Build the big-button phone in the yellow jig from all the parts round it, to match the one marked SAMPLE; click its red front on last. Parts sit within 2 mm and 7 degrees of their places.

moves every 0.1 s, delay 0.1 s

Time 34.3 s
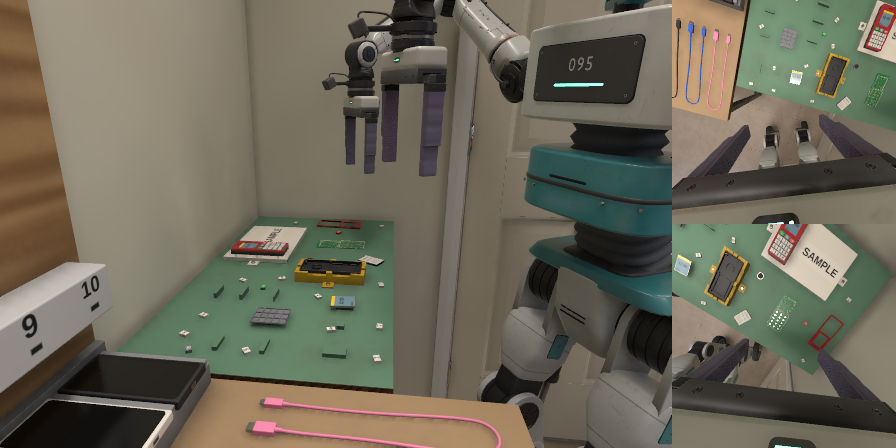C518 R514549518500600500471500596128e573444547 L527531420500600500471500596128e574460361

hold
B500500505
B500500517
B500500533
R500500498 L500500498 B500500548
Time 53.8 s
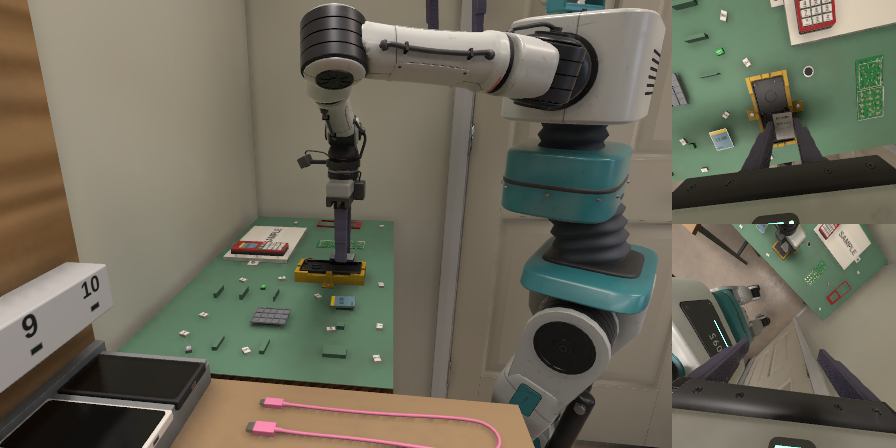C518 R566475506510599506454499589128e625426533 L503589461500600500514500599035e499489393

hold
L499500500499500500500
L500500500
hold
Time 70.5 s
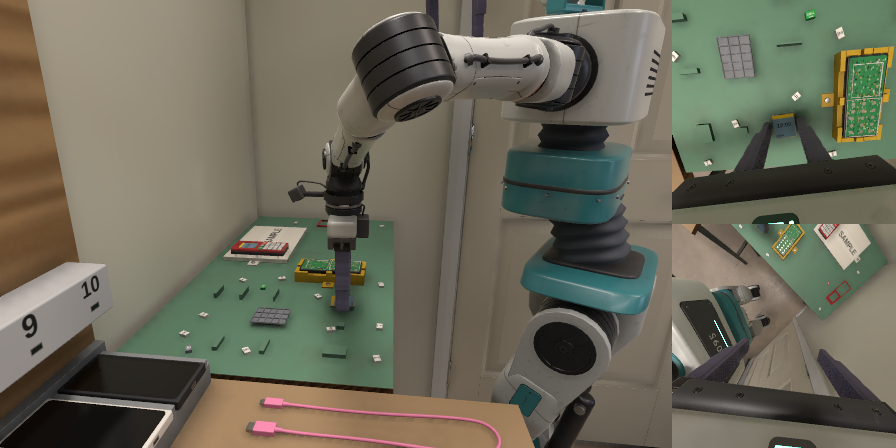C518 R566475506510599506454499589128e625427533 L502596428500600500507500600040e515496361

hold
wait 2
L499492502
L498485506
L494482518500501500500
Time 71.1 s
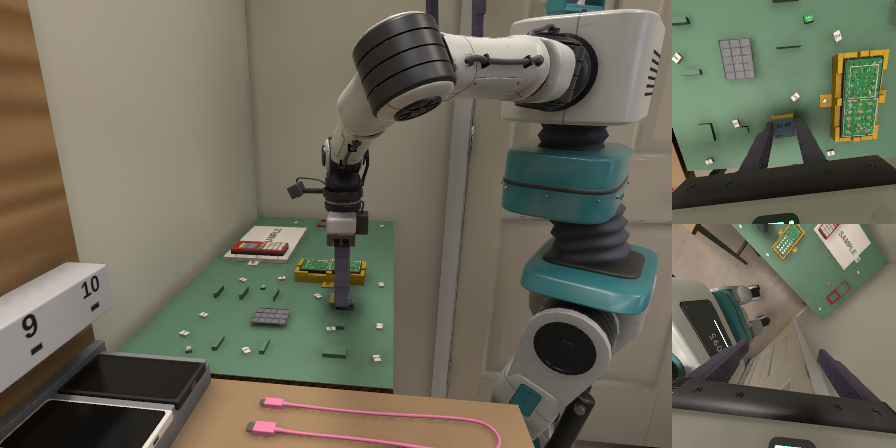C518 R566475506510599506454499589128e625427533 L501592430500600500507500600039e515496361

L488483531500502500500
L483488542500502500500
L481495548500503500500
L482501549500503500500
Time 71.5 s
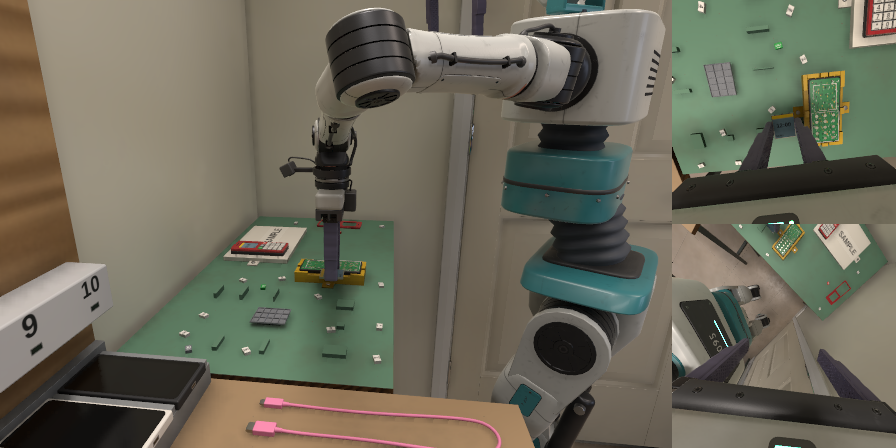C518 R566475506510599506454499589128e625427533 L495588446500600500510500599039e504493377

L483504546500503500500
L487505533
L492504520501501500500
L497503508
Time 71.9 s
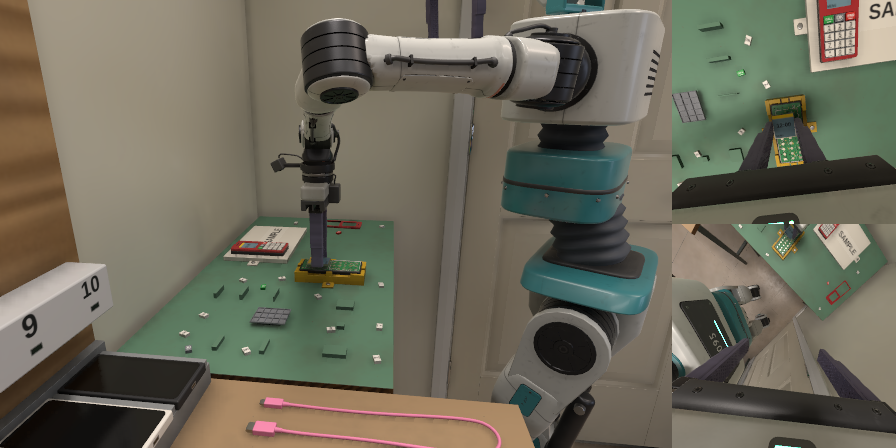C518 R566475506510599506454499589128e625427533 L489590462501600499513501599039e498493393

hold
hold
hold
hold
hold
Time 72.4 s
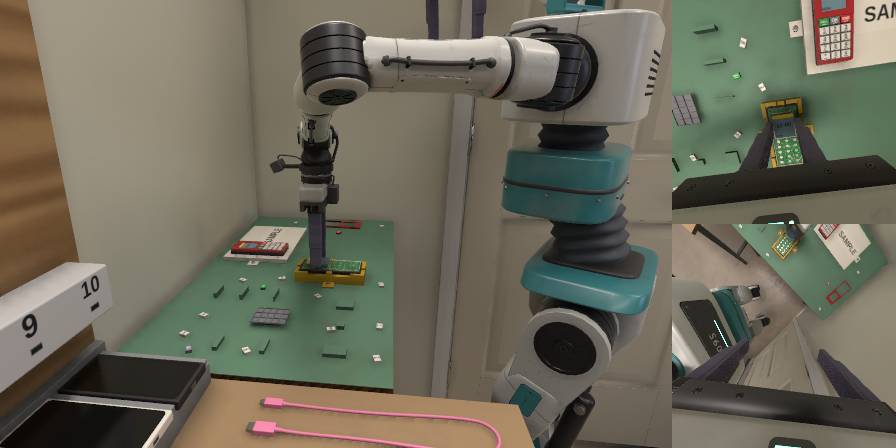C518 R566475506510599506454499589128e625427533 L489590462500600500513500599039e498493394

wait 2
L500501500
L500503500
L500503500
L500502500500499500505
L500502500
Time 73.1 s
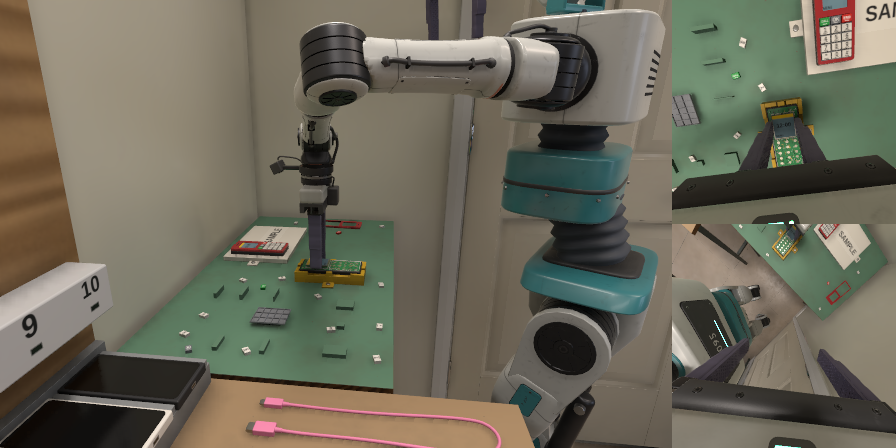C518 R566475506510599506454499589128e625427533 L489591462500600500513500599039e498494394

hold
hold
hold
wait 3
L500495499500500500515
